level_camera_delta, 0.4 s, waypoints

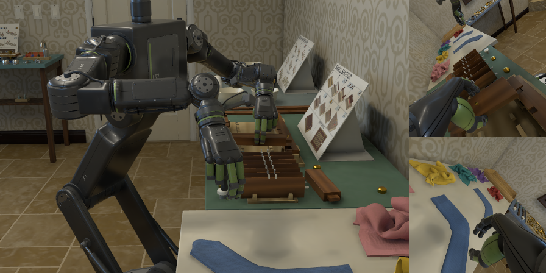R 44 433 999, 0 100 0, 34 0 -94, 32, tips 15 24 124, 24 70 125, 6 70 125, -10 40 67, -21 39 59. L 171 511 1607, -5 100 1, 1 -1 100, 44, tips 15 -18 124, 24 -76 125, 6 -77 125, -10 -43 56, -22 -41 51. Base. Camera 588, -1 30 95, 100 2 0

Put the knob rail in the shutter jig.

R500500500500500500501t500500500i500500500m500500500r500500500l499500500 L501502499500500500485t503468491i498517496m499516495r500501500l501501501 B500500500
